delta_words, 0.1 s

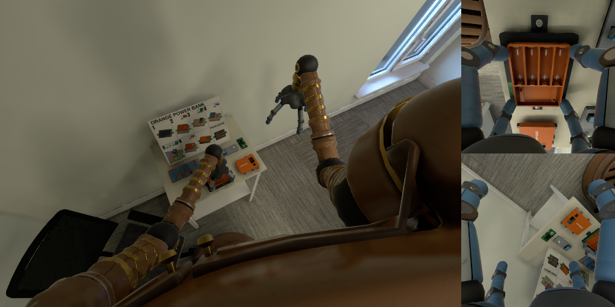R 289 771 650, 0 100 0, -93 0 -37, 195, tips 0 -110 179, 109 0 179, 0 109 179, -109 0 179. L -75 1057 432, 0 100 0, -96 0 30, 132, tips 0 77 179, 74 0 178, 1 -74 179, -74 1 178. Base. Camera 1086, 0 87 48, 100 0 0

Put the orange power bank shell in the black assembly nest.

R right 0t500500500 L right 0 tipaway 0 open 3t500501500i501500500m500499500r499500500 B500500500
